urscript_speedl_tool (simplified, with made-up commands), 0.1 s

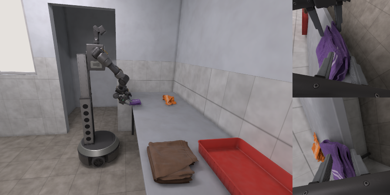R -175 615 1669, 88 47 8, -47 88 -4, 40. L -183 616 1771, 46 47 -76, -24 89 40, 34. Base. Camera 638, 1 30 95, 100 -4 0

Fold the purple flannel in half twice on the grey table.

right: speedl(in_tool([0.001, 0.007, 0.004, 0.00, 0.00, 0.00]), a=5)
right: rq_move(135)
left: speedl(in_tool([0.001, 0.010, 0.004, 0.03, -0.02, -0.01]), a=5)
left: rq_move(134)
set_base([0.000, 0.000, 0.00])
